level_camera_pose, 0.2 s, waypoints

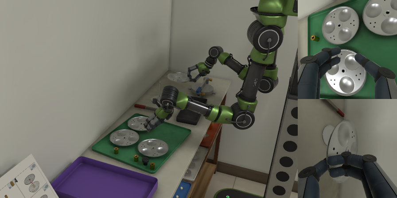R 241 793 1911, -90 42 3, -42 -91 1, 0, tips 0 -27 146, 12 -22 115, -12 -23 113. L 25 863 1410, -55 83 11, 63 32 71, 29, tips 0 24 146, 12 -22 147, -12 -22 147. Base. Camera 964, 1 45 89, 100 -2 0
R560698728410542503458409501000t500500500i500500500m500500500 L506716603445583511563532571029t500500500i500500500m500500500 B500500500

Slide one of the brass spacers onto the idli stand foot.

R561698728409542503458409501000t500507499i500498498m500496497 L493719595451586509551521583030
